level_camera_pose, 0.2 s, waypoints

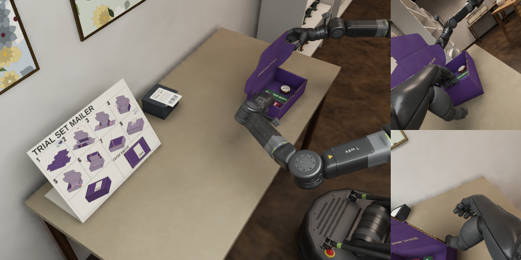R 405 934 1406, -73 50 -47, -55 0 84, 53, tips 14 14 124, 21 82 125, 4 82 125, -12 83 121, -27 85 109. L 285 1016 1071, 23 89 39, -47 45 -76, 60, tips 15 -9 124, 21 -83 125, 4 -85 125, -13 -85 122, -27 -87 109. Base. Camera 1089, 0 73 69, 100 0 0
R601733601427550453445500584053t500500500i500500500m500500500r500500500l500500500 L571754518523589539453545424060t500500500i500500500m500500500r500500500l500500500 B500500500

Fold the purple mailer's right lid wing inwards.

R600733597427550453445500584057t501496500 L571757517522591536452542423045i500500501m499508501
